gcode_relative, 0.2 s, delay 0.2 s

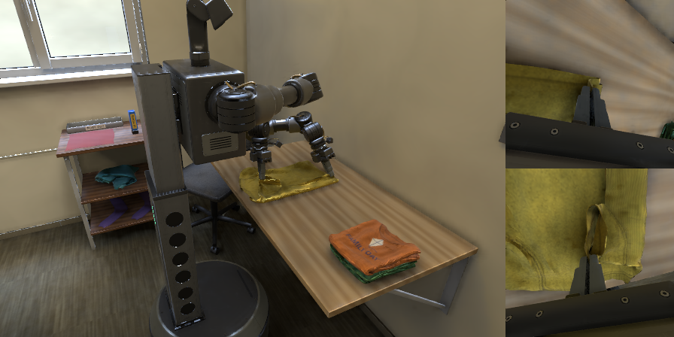R 295 42 63, 0 -16 -99, 4 -99 16, 3. L 608 -29 37, 27 -41 -87, 4 -90 43, 3. Base. Camera -239 -1057 723, 36 81 -45, 91 -41 -1

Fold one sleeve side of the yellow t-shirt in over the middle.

T1 G91 G1 X0.2 Y2.0 Z-10.0 A-0.7 B0.0 C0.0 S4.1
T2 G91 G1 X0.2 Y0.6 Z-3.5 A-0.8 B0.2 C0.1 S0.0
